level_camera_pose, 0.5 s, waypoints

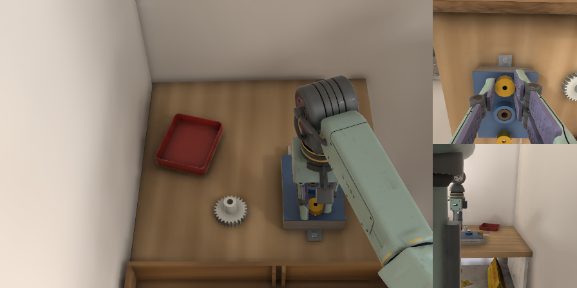R 111 922 603, 0 100 0, -100 0 2, 25. Camera 992, -5 78 62, 100 6 0
R528731401500600500400500502025

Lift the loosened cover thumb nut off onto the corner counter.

R520724408500600500425500566000
